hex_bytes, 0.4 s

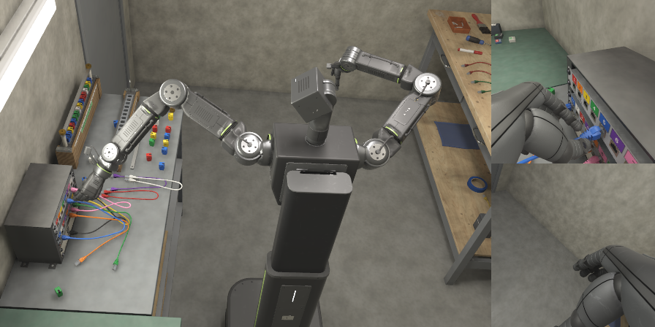R 466 1234 1714, 0 100 0, -2 0 100, 81, tips 13 -10 103, 18 89 104, 3 90 105, -11 90 102, -24 88 86. L -471 1402 1173, -63 77 6, 6 -3 100, 6, tips 14 -26 105, 14 -51 106, 5 -38 53, -8 -36 47, -19 -35 43. Base. Camera 1588, 6 71 70, 100 -8 0

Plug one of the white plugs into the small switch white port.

80880380080080080000080080080080080080080080080080080080080080080062CAB366084E8417EBDEA8008008008047F48018007FF85980180B83B80B80A81F800800800
